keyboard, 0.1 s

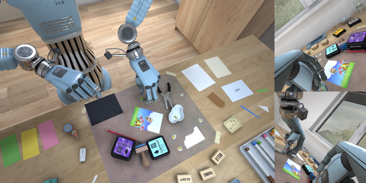R -139 514 288, 39 90 -19, 81 -43 -39, 0, tips 17 71 127, 17 107 127, 7 69 82, -9 63 72, -21 61 63. L 53 572 327, -6 100 -2, -61 -2 79, 12, tips 16 -75 126, 25 -103 128, 7 -103 127, -9 -63 72, -20 -61 63. Camera 641, 3 86 51, 100 -4 0

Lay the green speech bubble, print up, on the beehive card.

R> x1 L> a1 f2 w4 i1 q1
